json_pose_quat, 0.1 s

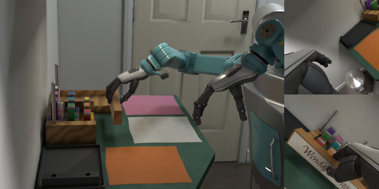R 578 -291 904, 22 -1 -97, 97 -5 22, 21, tips 18 54 119, 21 90 126, 4 90 126. L 418 221 1043, 0 0 -100, -100 0 0, 96, tips 15 12 123, 21 -106 124, 4 -106 125. Base. Camera 797 1111 1416, -19 -93 -32, -98 19 4
{"right": {"position": [0.578, -0.291, 0.904], "rotation": [0.082, 0.721, 0.684, 0.076], "gripper": 0.021, "thumb": [0.018, 0.054, 0.119], "index": [0.021, 0.090, 0.126], "middle": [0.004, 0.090, 0.126]}, "left": {"position": [0.418, 0.221, 1.043], "rotation": [0.000, 0.707, -0.707, 0.000], "gripper": 0.096, "thumb": [0.015, 0.012, 0.123], "index": [0.021, -0.106, 0.124], "middle": [0.004, -0.106, 0.125]}, "base": [0.000, 0.000, 0.000]}

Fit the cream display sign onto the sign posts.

{"right": {"position": [0.580, -0.290, 0.909], "rotation": [0.083, 0.721, 0.684, 0.077], "gripper": 0.006, "thumb": [0.018, 0.066, 0.112], "index": [0.021, 0.084, 0.127], "middle": [0.004, 0.085, 0.126]}}
